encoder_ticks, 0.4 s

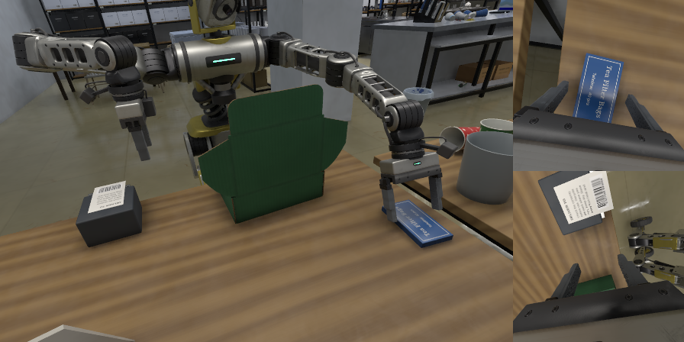R joints 126 62 -118 112 -73 89 -40, 396 -284 181, -1 0 -100, -100 7 1, 68. L joints 83 17 -96 29 -90 56 -173, 707 247 34, 42 -3 -91, -10 -100 -1, 105. Torso joints 334. Base. Camera 1047 -221 448, -82 26 -51, 35 94 -8
3481,2751,708,3318,1217,3056,1590,68,2993,2243,960,2375,1021,2686,83,105,334,0,0,2048

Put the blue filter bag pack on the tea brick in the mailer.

3481,2751,708,3317,1217,3056,1590,68,2983,2271,949,2431,1002,2651,134,105,334,0,0,2048
